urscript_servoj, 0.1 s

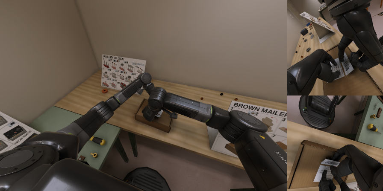R joints 72 7 -85 94 64 -83 -70, 424 73 101, 68 -10 -73, -63 44 -64, 16, tips 15 32 124, 24 62 125, 6 63 125, -10 41 66, -21 39 59. L joints 52 18 -41 73 81 -93 -55, 471 70 93, -16 0 -99, 10 100 -2, 9, tips 14 -30 124, 15 -64 126, 6 -43 74, -10 -41 66, -21 -39 60. Torso joints 367. Base. Head 18 44. Camera 70 27 613, 68 22 -70, 31 -95 0
servoj([1.2606, 0.1161, -1.4808, 1.6410, 1.1132, -1.4448, -1.2210]) # right
rq_move(213) # right
set_thumb([0.015, 0.032, 0.124]) # right
set_index([0.024, 0.062, 0.125]) # right
set_middle([0.006, 0.063, 0.125]) # right
set_ring([-0.010, 0.041, 0.066]) # right
set_little([-0.021, 0.039, 0.059]) # right
servoj([0.9052, 0.3218, -0.7178, 1.2710, 1.4140, -1.6308, -0.9554]) # left
rq_move(232) # left
set_thumb([0.014, -0.030, 0.124]) # left
set_index([0.015, -0.064, 0.126]) # left
set_middle([0.006, -0.043, 0.074]) # left
set_ring([-0.010, -0.041, 0.066]) # left
set_little([-0.021, -0.039, 0.060]) # left
set_torso([0.367])
set_base([0.000, 0.000, 0.0000])
set_head([0.3172, 0.7752])

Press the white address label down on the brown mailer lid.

servoj([1.2662, 0.1161, -1.4756, 1.6412, 1.1195, -1.4495, -1.2232]) # right
rq_move(215) # right
set_middle([0.006, 0.062, 0.125]) # right
set_ring([-0.010, 0.040, 0.066]) # right
set_little([-0.021, 0.039, 0.060]) # right
servoj([0.8907, 0.3204, -0.7197, 1.2560, 1.4156, -1.6237, -0.9716]) # left
rq_move(225) # left
set_thumb([0.015, -0.027, 0.125]) # left
set_index([0.015, -0.064, 0.125]) # left
set_base([0.000, 0.000, -0.0003])
